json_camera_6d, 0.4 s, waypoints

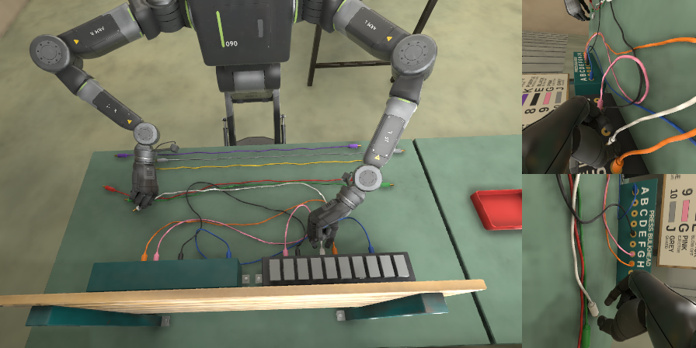R -390 91 854, -57 71 41, 55 70 -45, 9, tips 15 30 125, 16 63 125, 7 44 75, -10 40 66, -21 39 60. L 169 195 745, 1 97 24, 100 -1 -1, 9, tips 15 -30 124, 15 -64 126, 7 -43 74, -9 -41 66, -21 -39 59. Base. Camera 809, -3 -50 -87
{"right": {"position": [-0.390, 0.091, 0.854], "rotation": [0.609, 0.029, 0.793, 0.551, 0.704, -0.448], "gripper": 0.009, "thumb": [0.015, 0.030, 0.125], "index": [0.016, 0.063, 0.125], "middle": [0.007, 0.044, 0.075], "ring": [-0.010, 0.040, 0.066], "little": [-0.021, 0.039, 0.060]}, "left": {"position": [0.169, 0.195, 0.745], "rotation": [0.005, -0.243, 0.970, 1.000, -0.008, -0.007], "gripper": 0.009, "thumb": [0.015, -0.030, 0.124], "index": [0.015, -0.064, 0.126], "middle": [0.007, -0.043, 0.074], "ring": [-0.009, -0.041, 0.066], "little": [-0.021, -0.039, 0.059]}, "base": [0.000, 0.000, 0.000]}

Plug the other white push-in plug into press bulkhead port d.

{"right": {"position": [-0.392, 0.099, 0.870], "rotation": [0.596, 0.022, 0.803, 0.566, 0.698, -0.439], "gripper": 0.008, "thumb": [0.016, 0.030, 0.124], "index": [0.016, 0.063, 0.125], "middle": [0.007, 0.044, 0.075], "ring": [-0.010, 0.040, 0.065], "little": [-0.022, 0.039, 0.060]}, "left": {"position": [0.169, 0.195, 0.745], "rotation": [0.004, -0.243, 0.970, 1.000, -0.008, -0.006], "gripper": 0.009, "thumb": [0.015, -0.029, 0.125], "index": [0.015, -0.064, 0.125], "middle": [0.006, -0.043, 0.074], "ring": [-0.009, -0.041, 0.066], "little": [-0.021, -0.039, 0.059]}, "base": [0.000, 0.000, 0.000]}
